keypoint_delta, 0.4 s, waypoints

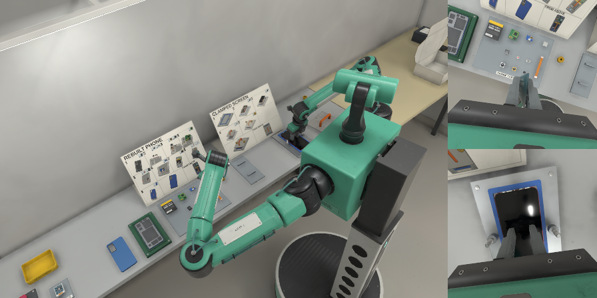R 268 1322 1370, -10 99 13, 81 0 59, 26. L -176 1121 924, -29 91 29, 71 0 71, 11. Base. Camera 1357, -7 71 70, 100 9 0

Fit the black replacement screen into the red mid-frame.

R501502499505499504495499497 L500499500498500497504500504 B500500500
